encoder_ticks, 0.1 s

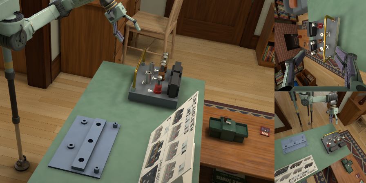R joints -80 95 56 110 96 87 57, 742 199 285, 64 3 -77, -77 -4 -64, 90. Torso joints 621. Base. Camera 1063 -1277 960, -14 82 -55, 97 24 11
1136,3124,2689,3303,3140,3035,2692,90,621,0,0,2048

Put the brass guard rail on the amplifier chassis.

done
